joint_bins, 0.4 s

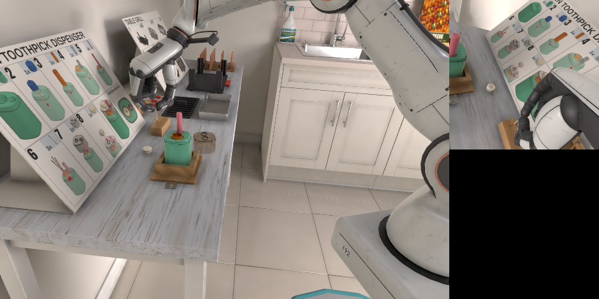R joints 63 44 63 16 86 -120, 498 -534 889, 3 1 -100, 94 34 3, 0, tips 24 55 155, 26 76 157, 9 62 103, -14 57 92, -30 56 83. Torso joints 411. Camera 544 266 1208, -27 -84 -48, -96 27 6

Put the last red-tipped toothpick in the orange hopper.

125 95 155 134 119 149 0 128 128 128 128 128 128 128 128 128 128 128 128 128 128 128 128
